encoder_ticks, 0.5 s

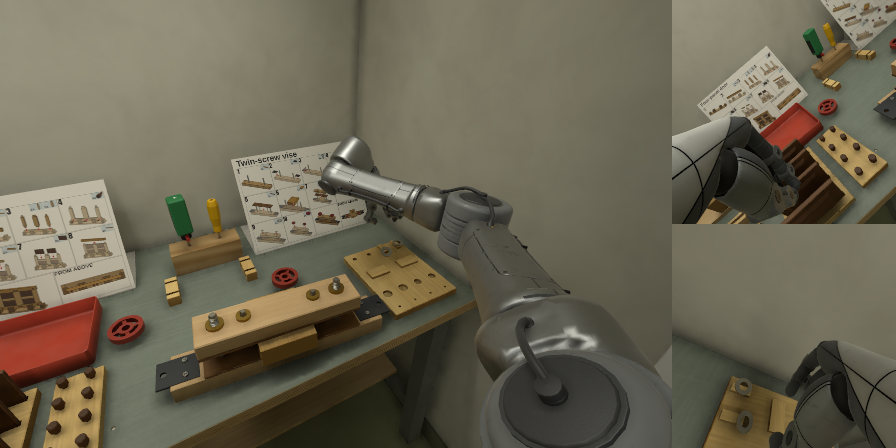R joints 54 64 -48 65 49 -110 121, 635 -669 944, 0 1 -100, -46 -89 -1, 27, tips 15 20 122, 17 80 123, 7 47 80, -11 43 71. L joints 60 78 -51 135 65 -70 55, 573 239 1053, 0 0 -100, -94 34 0, 0, tips 18 -45 134, 26 -55 135, 6 -53 135, -11 -45 65. Torso joints 696. Base. Head -40 31. Camera 124 -59 1417, 65 -55 -52, -64 -76 0
2663,2777,1498,2788,2608,800,3426,27,15,20,122,17,80,123,7,47,80,-11,43,71,2732,2939,1473,3585,2792,1257,2672,0,18,-45,134,26,-55,135,6,-53,135,-11,-45,65,696,0,0,2048,1592,2405

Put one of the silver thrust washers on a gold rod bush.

2661,2709,1479,2626,2586,861,3447,27,15,20,122,17,81,123,7,46,80,-11,43,71,2732,2940,1473,3586,2792,1257,2672,0,18,-48,133,25,-53,134,6,-53,134,-11,-45,65,696,0,0,2048,1591,2405
